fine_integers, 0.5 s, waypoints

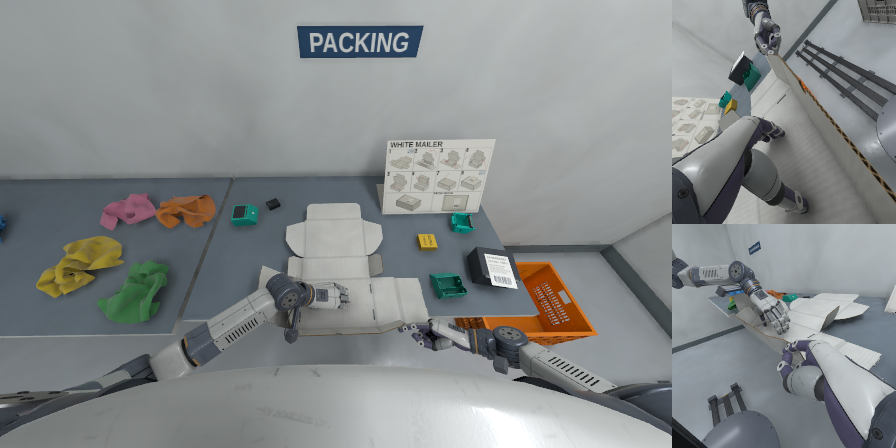R 226 -231 837, -33 67 -67, 80 57 17, 0, tips 33 78 94, 28 109 122, 6 40 64, -10 38 59, -22 38 54. L 351 22 815, 18 -2 -98, -5 100 -3, 96, tips 15 11 123, 21 -100 126, 4 -106 125, -13 -107 122, -28 -105 102. Base. Head 0 53. Camera 122 -1 1556, 60 0 -80, 0 -100 0
22613,-23110,83681,-10240,-21789,-6678,0,3267,7818,9445,2826,10870,12151,557,4037,6387,-1009,3766,5856,-2170,3752,5426,35086,2234,81525,-812,29647,-358,9600,1518,1131,12277,2090,-9961,12583,409,-10638,12550,-1251,-10669,12171,-2822,-10455,10211,0,0,0,-25,9243

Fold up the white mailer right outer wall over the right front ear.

26406,-16308,85965,-11033,-20396,-7399,0,3266,7819,9435,2916,11039,12162,555,4039,6378,-1015,3769,5840,-2158,3745,5469,35037,2433,80790,-852,29682,-251,8434,1764,771,12350,2090,-9310,12696,410,-10638,12469,-1256,-10685,12167,-2813,-10471,10218,0,-2,-2,-54,9242
